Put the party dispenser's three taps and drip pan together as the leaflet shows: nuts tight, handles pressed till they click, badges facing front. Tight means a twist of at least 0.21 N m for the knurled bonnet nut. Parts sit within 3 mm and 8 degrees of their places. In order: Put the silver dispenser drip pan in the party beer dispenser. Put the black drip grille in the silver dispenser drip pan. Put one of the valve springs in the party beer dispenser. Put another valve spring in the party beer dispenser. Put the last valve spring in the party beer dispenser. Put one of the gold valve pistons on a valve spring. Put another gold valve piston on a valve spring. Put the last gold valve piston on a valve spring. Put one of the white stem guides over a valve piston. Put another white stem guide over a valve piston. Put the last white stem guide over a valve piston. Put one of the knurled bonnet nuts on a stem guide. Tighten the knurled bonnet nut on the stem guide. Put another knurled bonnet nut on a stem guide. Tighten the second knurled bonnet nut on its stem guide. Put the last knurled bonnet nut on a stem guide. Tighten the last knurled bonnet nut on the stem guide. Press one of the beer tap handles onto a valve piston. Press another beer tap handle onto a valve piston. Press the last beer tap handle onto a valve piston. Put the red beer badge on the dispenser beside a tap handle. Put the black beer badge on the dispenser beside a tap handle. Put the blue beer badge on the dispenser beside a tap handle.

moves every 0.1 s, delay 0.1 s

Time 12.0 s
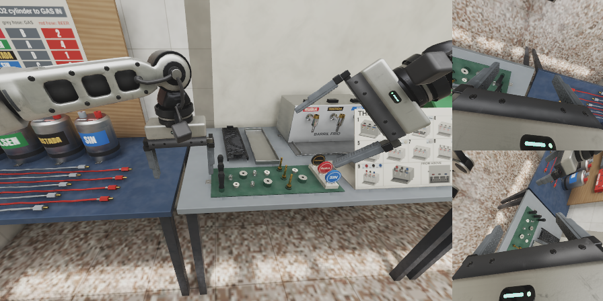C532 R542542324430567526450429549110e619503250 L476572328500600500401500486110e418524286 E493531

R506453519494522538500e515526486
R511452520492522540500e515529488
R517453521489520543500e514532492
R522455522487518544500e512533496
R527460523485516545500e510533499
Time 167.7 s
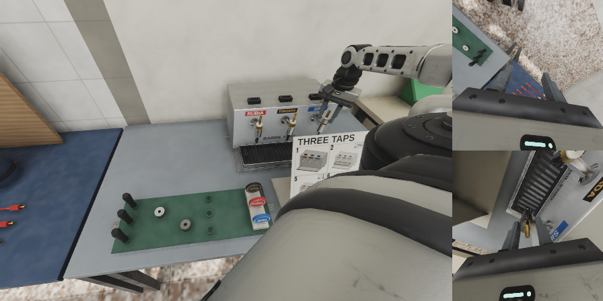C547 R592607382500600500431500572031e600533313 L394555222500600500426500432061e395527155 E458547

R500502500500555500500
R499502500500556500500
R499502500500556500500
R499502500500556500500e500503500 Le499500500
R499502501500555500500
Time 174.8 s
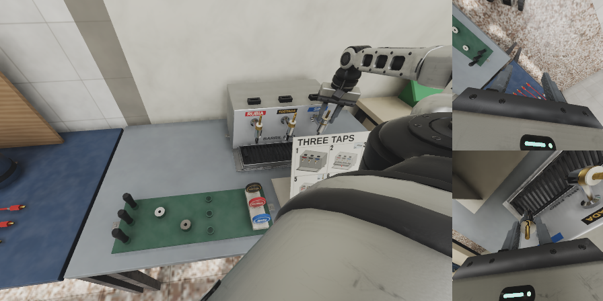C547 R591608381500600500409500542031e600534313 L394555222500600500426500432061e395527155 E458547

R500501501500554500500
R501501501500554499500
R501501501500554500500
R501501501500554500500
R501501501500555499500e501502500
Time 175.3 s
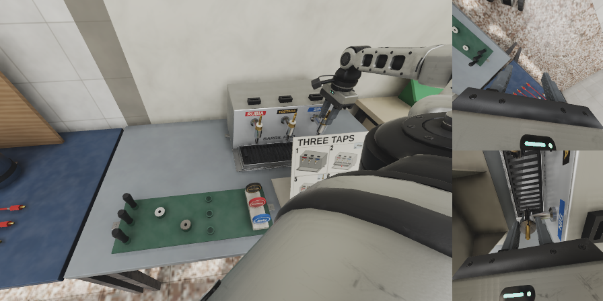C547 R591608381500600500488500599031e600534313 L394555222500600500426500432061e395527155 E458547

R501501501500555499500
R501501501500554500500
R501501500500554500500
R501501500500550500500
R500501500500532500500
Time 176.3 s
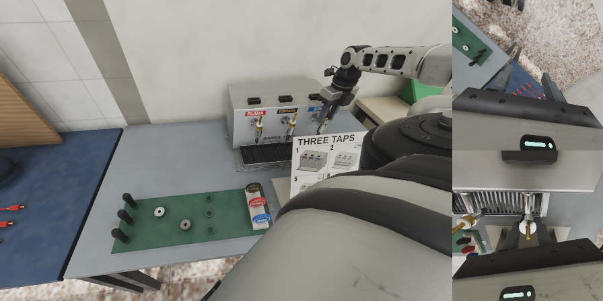C547 R591608382500600500593500538031e599533313 L394555222500600500426500432061e395527155 E458547

hold
R500500500
R500500500500488500500
R500500500500466500500
R500500500500451500500
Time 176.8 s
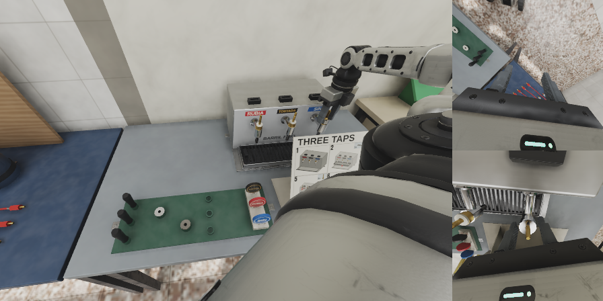C547 R591608382500600500587500550041e599533313 L394555222500600500426500432061e395527154 E458547

R500500500500447500500
R500500500500446500500
R500500500500446500500
R500500500500446500500e501504499 Le499500500
R500500500500446500500
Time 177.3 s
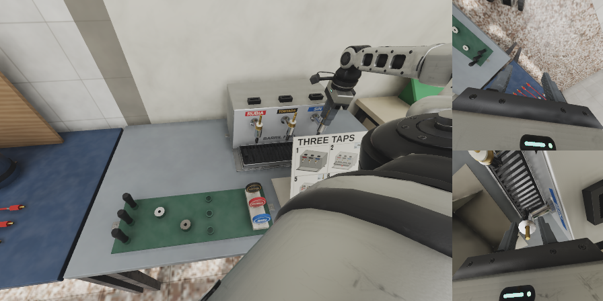C547 R591608381500600500504500600041e599533313 L394555222500600500426500432061e395527154 E458547

R500500501500446500500
R501501500500446500500
R500500500500446500500
R500500500500446500500
R500500500500446500500
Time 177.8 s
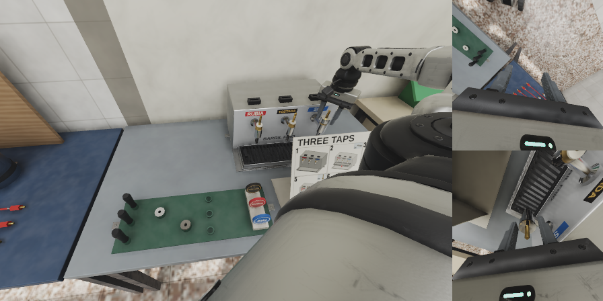C547 R591608382500600500417500556041e600534312 L394555222500600500426500432061e395527154 E458547

R500500500500446500500
R500500500500446500500
R500500500500446500500
R500500500500446500500
R500500500500446499500
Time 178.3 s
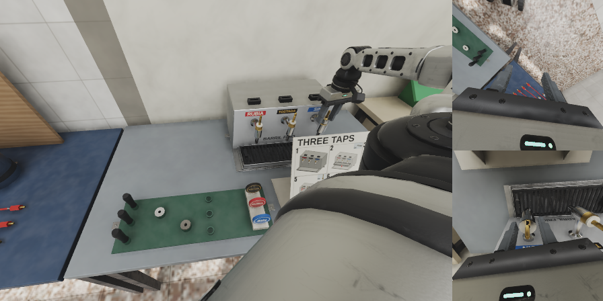C547 R591608382500600500409500459041e600534312 L394555222500600500426500432061e395527154 E458547

R500500500500446499500
R500500500500445500500
R500500500500446500500e500504499 Le499500500
R500500500500446500500
R499500500500446500500
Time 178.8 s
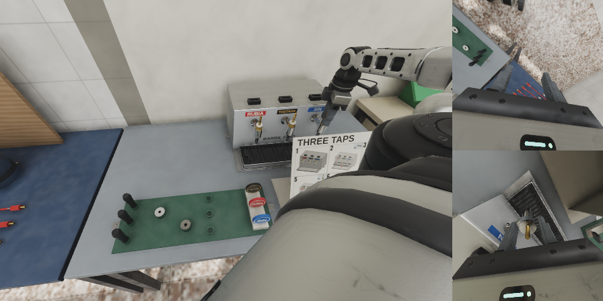C547 R591609382500600500487500401041e600535312 L394555222500600500426500432061e395528155 E458547

R500500500500446500500
R500499500500446500500
R500500500500446500500
R500500500500446500500
R500500500500446500500
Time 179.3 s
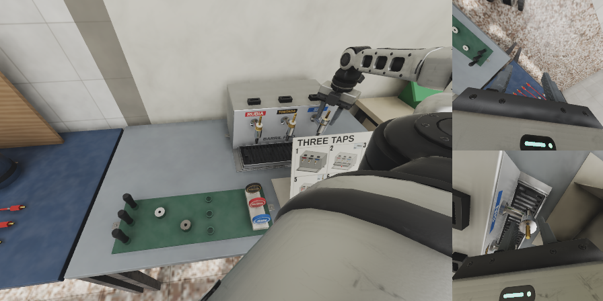C547 R591609381500600500577500437041e600535312 L394555222500600500426500432061e395528155 E458547

R500500500500458500500
R500500500500480500500
R500500500500495500500
hold
hold
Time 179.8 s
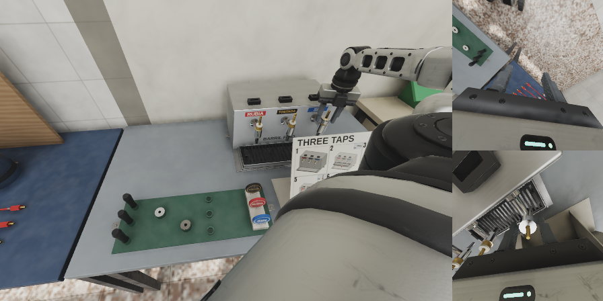C547 R591609381500600500598500480041e600534312 L394555222500600500426500432061e395528155 E458547

R500500500500500500460
hold
hold
hold
R500500500500504500500
R500500500500523500500
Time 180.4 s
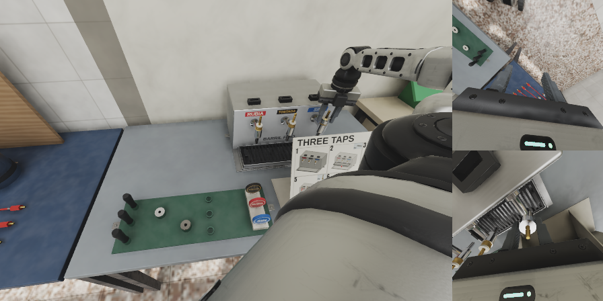C547 R591609381500600500598500480032e600534312 L394555222500600500426500432061e395528155 E458547

R500501500500543500500
R500501500500552500500
R500501500500554500500
R500501500500554500500e501502500
R500501501500554500500 Le501498499
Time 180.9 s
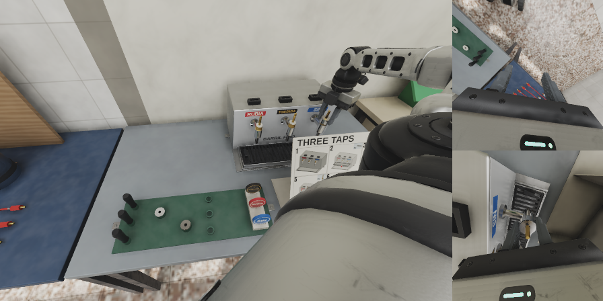C547 R592609381500600500551500414032e600534313 L394555222500600500426500432061e395528155 E458547

R500501501500554500500
R500501501500554500500
R500501501500554500500
R500501501500554500500
R500501501500554500500
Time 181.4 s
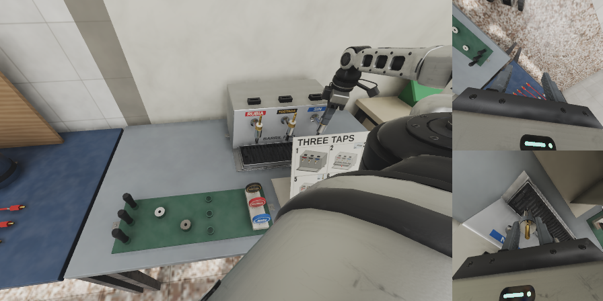C547 R592608381500600500454500411032e600534313 L394555222500600500426500432061e395527154 E458547

R500501501500554500500
R500501501500554499500e501503499
R500501501500555499500
R500501501500555500500
R500501501501554500500
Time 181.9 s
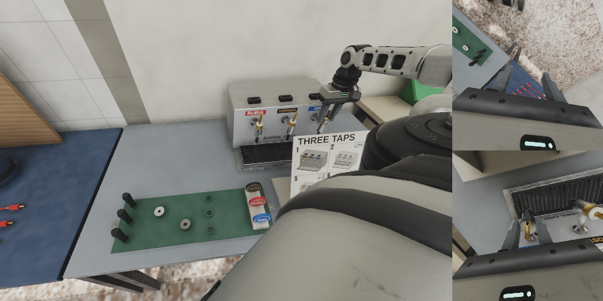C547 R591608381500600499400500493032e600534313 L394554222500600500426500432061e395527155 E458547

R500501501501554500500
R500501501500554500500
R500501501500554500500
R500501501500554500500
R500501501500554500500
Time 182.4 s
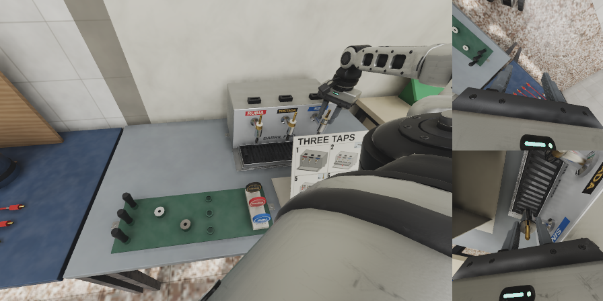C547 R591608381500600500442500581032e599533313 L394554222500600500426500432061e395527155 E458547

R500501501500554500500
R500501501500554500500
R500501501500555500500
R500501501500555500500
R500501501500554499500e501503499 Le499500500
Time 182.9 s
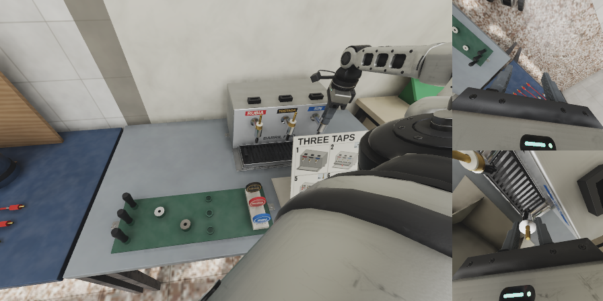C547 R591608382500600500539500592031e599533313 L394554222500600500426500432061e395527155 E458547

R500501501500554500500
R500501501500550500500
R500501500500531500500
R500501500500512500500
hold
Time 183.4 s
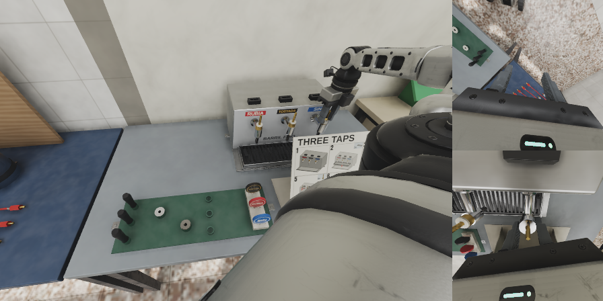C547 R591608382500600500593500538031e599534313 L394555222500600500426500432061e395527155 E458547

hold
R500501500500499500510
hold
hold
hold
